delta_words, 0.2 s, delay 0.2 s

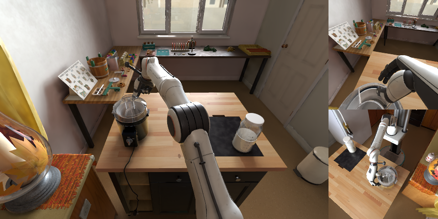R -187 521 804, -47 88 -10, 12 18 98, 21, tips 21 45 177, 33 86 178, 9 87 178, -14 57 89, -30 55 80. Base. Head 0 38. Camera 1663, 0 62 79, 100 0 0

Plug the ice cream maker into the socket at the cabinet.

R right 6 up 57 near 6 tipright 1 open 6t500498500i500504500m500504500r500500504l500499504
